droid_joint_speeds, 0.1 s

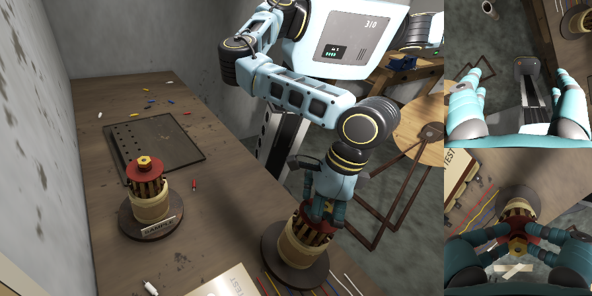R joints 72 35 -72 75 -106 93 54, 563 -211 1018, 0 0 -100, -96 29 0, 18, tips 19 -17 109, 19 17 109, -19 19 111, -19 -19 111. L joints 121 43 -93 104 -64 101 -27, 421 150 1259, 0 0 -100, 0 -100 0, 112, tips 19 66 131, 19 -66 131, -19 -66 131, -19 66 131. Torso joints 807. Base. Camera 819 -469 1390, -76 13 -63, 7 99 11

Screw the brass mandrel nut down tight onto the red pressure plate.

[-0.14, -0.01, 0.16, 0.16, -0.12, 0.06, 2.10, 0.84, 0.000, 0.000, 0.000, 0.000, 0.000, 0.000, 0.000, -0.012, -0.012, 0.000, 0.000, 0.000, 0.00, -0.01, 0.00, -0.01, 0.00, 0.00, 0.00, 0.00, 0.000, 0.000, 0.000, 0.000, 0.000, 0.000, 0.000, 0.000, 0.000, 0.000, 0.000, 0.000, 0.001, 0.000, 0.000, 0.00]
